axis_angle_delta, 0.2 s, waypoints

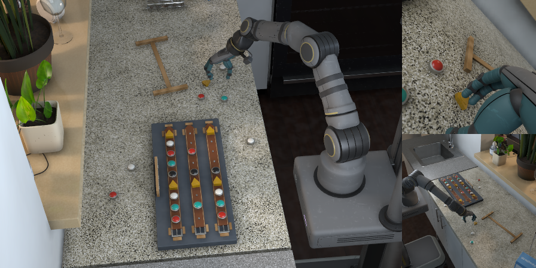R 369 -449 45, 0 0 -100, 98 -17 -1, 42, tips 13 12 104, 20 67 105, 5 67 105. Base. Camera 512 1194 1481, -3 -69 -72, -100 7 -3

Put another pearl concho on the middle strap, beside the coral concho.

position: -1.1 -5.6 -0.5; rotation: -0.02 0.01 -1.00 11.5; gripper: 4.2; thumb: 0.0 0.1 0.0; index: 0.0 0.0 0.0; middle: 0.0 0.0 0.0
base: 0.0 0.0 0.0
